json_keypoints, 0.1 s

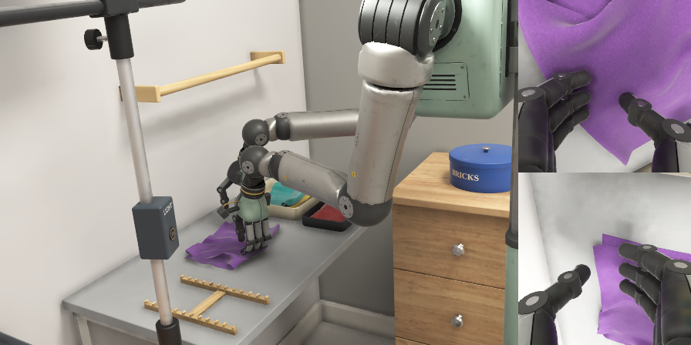R 685 -76 815, 37 10 -92, -91 -19 -38, 30, tips 0 -25 145, 23 23 147, 0 23 146, -23 23 146. L 565 37 785, 28 -6 -96, 88 -39 28, 30, tips 0 25 145, 23 -23 147, 0 -23 147, -23 -24 147. Base. Camera -246 1092 1393, 55 -78 -31, -83 -55 -9
{"right": {"points": [641.3, -88.9, 925.9, 707.7, -71.5, 824.3, 662.6, -81.0, 805.4], "thumb": [0.0, -24.7, 145.4], "index": [23.0, 23.2, 146.7], "middle": [0.0, 22.9, 146.4], "ring": [-23.0, 23.0, 146.4]}, "left": {"points": [532.2, 45.1, 900.1, 587.2, 27.7, 791.9, 543.2, 47.1, 778.0], "thumb": [0.0, 24.8, 145.1], "index": [23.0, -23.2, 146.6], "middle": [0.0, -22.9, 146.5], "ring": [-23.0, -23.7, 146.5]}, "base": [0.0, 0.0, 0.000]}

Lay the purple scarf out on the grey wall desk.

{"right": {"points": [604.4, -82.5, 927.1, 670.7, -65.0, 825.4, 625.2, -74.5, 806.5], "thumb": [0.0, -24.7, 145.5], "index": [23.0, 23.5, 146.7], "middle": [0.0, 23.0, 146.5], "ring": [-23.0, 23.0, 146.1]}, "left": {"points": [530.9, 45.6, 895.6, 586.0, 28.8, 787.4, 542.0, 48.3, 773.5], "thumb": [0.0, 25.4, 145.4], "index": [23.0, -23.3, 146.5], "middle": [0.0, -23.2, 147.0], "ring": [-23.0, -34.1, 149.4]}}
